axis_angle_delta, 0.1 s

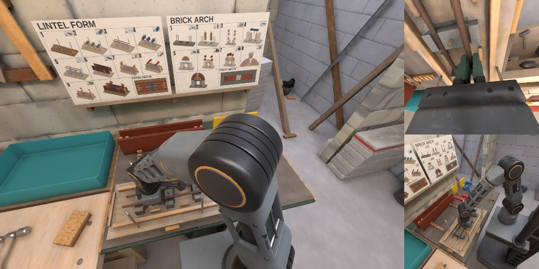R 317 258 88, 0 0 -100, -100 -1 0, 9. Base. Head -12 44. Camera 20 149 677, 70 -15 -69, -21 -98 0

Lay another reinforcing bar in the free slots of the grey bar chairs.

position: 0.2 -0.1 -1.1; rotation: -0.70 0.15 0.70 0.7; gripper: 0.0
